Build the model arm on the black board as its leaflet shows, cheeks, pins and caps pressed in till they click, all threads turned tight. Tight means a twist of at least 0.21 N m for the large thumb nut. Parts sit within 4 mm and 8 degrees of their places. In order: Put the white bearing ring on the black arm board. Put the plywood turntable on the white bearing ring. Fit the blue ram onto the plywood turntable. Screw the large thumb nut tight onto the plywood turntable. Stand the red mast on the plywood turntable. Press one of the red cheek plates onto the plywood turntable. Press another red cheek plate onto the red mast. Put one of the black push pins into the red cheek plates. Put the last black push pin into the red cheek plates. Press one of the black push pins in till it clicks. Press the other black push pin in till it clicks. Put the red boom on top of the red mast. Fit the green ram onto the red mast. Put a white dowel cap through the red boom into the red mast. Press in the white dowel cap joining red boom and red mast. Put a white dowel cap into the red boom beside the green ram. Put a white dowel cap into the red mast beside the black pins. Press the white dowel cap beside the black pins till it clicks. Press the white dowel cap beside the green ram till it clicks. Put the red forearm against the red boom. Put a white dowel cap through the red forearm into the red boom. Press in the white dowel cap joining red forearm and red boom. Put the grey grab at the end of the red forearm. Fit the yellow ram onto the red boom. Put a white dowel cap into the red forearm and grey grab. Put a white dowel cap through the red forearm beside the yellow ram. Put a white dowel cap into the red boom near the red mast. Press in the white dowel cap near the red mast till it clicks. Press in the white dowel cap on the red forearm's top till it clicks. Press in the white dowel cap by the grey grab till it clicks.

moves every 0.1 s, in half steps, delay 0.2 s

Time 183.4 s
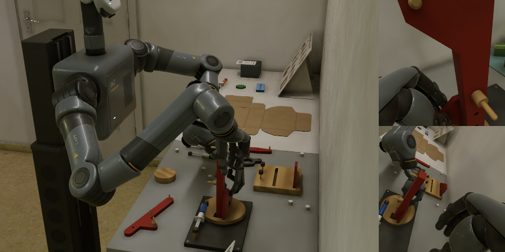C523 R524648528499600500556501583031t517523623i526570625m506570624r487540567e440647507 L528698579490591459404502528002t517464623i524445624m506445624r486457556e516632693

L502518501
L502522501
L502526501
L502530501t504467484i499516493m500515492
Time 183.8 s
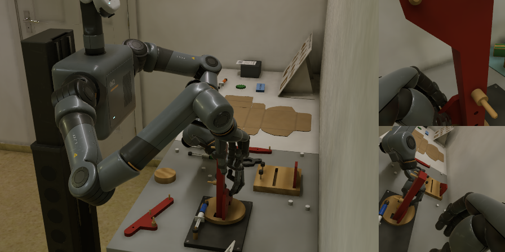C523 R524647528499600500556501583031t517523623i526570625m506570624r487540567e440647507 L528699579491590458404503528002t517464623i524445624m506445623r486457556e516633693

L500534500
L502538501
L502502499502500501500
hold
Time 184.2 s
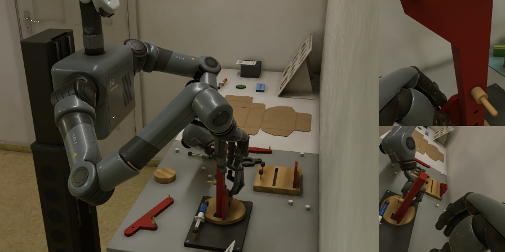C523 R523647528499600500556501583031t517523623i526570625m506570624r487540567e440647507 L528700579491590458404503528002t517464623i524445624m506445623r486457556e516635693

hold
hold
L502496499500498500500
hold
